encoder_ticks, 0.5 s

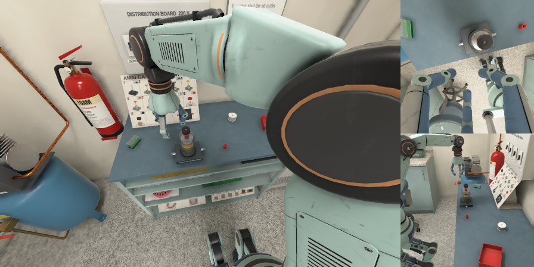R joints -31 11 78 -5 82 167, 421 230 242, 0 1 -100, -72 -70 0, 49, tips 0 -32 146, 28 16 147, -28 16 147. Torso joints 161. Base. Head -11 46. Camera 60 193 573, 68 -14 -72, -20 -98 0
1700,2168,2932,1988,2982,3945,49,0,-32,146,28,16,147,-28,16,147,161,0,0,2048,1917,2570

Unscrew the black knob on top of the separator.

1699,2169,2931,1987,2982,3946,50,0,-33,146,28,16,147,-28,16,147,161,8,-44,2014,1915,2570
